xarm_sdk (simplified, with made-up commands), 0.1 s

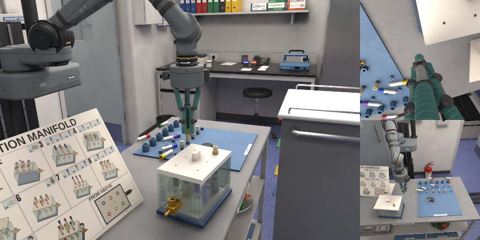R 615 88 177, 0 0 -100, 39 -92 0, 11. Base. Camera 967 -757 509, -39 87 -31, 92 40 -3
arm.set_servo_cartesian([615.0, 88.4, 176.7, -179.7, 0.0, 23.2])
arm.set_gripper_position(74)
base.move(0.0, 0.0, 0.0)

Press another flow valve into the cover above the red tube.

arm.set_servo_cartesian([644.0, 51.0, 194.6, -180.0, -0.2, 23.0])
arm.set_gripper_position(1)
base.move(0.0, -0.1, 0.0)
